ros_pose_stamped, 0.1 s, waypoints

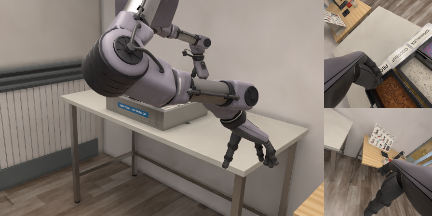R 270 -281 1014, 0 0 -100, 97 25 0, 96, tips 15 -12 123, 26 105 124, 5 106 125, -16 106 122, -40 102 103. L 279 675 978, -29 34 -89, -54 72 45, 0, tips 15 -40 125, 21 -55 125, 5 -55 125, -11 -51 121, -29 -51 109. Base. Camera -24 -1075 1427, 7 95 -31, 100 -7 4
right_pose: {position: {x: 0.2697, y: -0.2809, z: 1.0141}, orientation: {x: 0.613, y: 0.790, z: -0.002, w: 0.001}}
right_gripper: {position: 0.0960}
right_thumb: {thumb_x: 0.0150, thumb_y: -0.0121, thumb_z: 0.1231}
right_index: {index_x: 0.0259, index_y: 0.1054, index_z: 0.1244}
right_middle: {middle_x: 0.0050, middle_y: 0.1063, middle_z: 0.1253}
right_ring: {ring_x: -0.0161, ring_y: 0.1062, ring_z: 0.1217}
right_little: {little_x: -0.0397, little_y: 0.1020, little_z: 0.1032}
left_pose: {position: {x: 0.2793, y: 0.6754, z: 0.9785}, orientation: {x: 0.310, y: -0.923, z: -0.214, w: 0.084}}
left_gripper: {position: 0.0000}
left_thumb: {thumb_x: 0.0152, thumb_y: -0.0403, thumb_z: 0.1246}
left_index: {index_x: 0.0211, index_y: -0.0547, index_z: 0.1255}
left_middle: {middle_x: 0.0050, middle_y: -0.0550, middle_z: 0.1248}
left_ring: {ring_x: -0.0111, ring_y: -0.0510, ring_z: 0.1208}
left_little: {little_x: -0.0288, little_y: -0.0507, little_z: 0.1090}
base: {forward: 0.0000, left: 0.0000, turn_left: 0.000}

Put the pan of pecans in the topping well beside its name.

right_pose: {position: {x: 0.2699, y: -0.2805, z: 1.0147}, orientation: {x: 0.613, y: 0.790, z: -0.002, w: 0.001}}
right_thumb: {thumb_x: 0.0150, thumb_y: -0.0120, thumb_z: 0.1231}
right_ring: {ring_x: -0.0161, ring_y: 0.1062, ring_z: 0.1218}
left_pose: {position: {x: 0.2792, y: 0.6773, z: 0.9452}, orientation: {x: 0.302, y: -0.925, z: -0.213, w: 0.085}}
left_gripper: {position: 0.0006}
left_thumb: {thumb_x: 0.0207, thumb_y: -0.0734, thumb_z: 0.1076}
left_index: {index_x: 0.0191, index_y: -0.0358, index_z: 0.1165}
left_middle: {middle_x: 0.0050, middle_y: -0.0440, middle_z: 0.1190}
left_ring: {ring_x: -0.0112, ring_y: -0.0477, ring_z: 0.1193}
left_little: {little_x: -0.0291, little_y: -0.0506, little_z: 0.1090}
base: {forward: 0.0001, left: -0.0004, turn_left: 0.000}
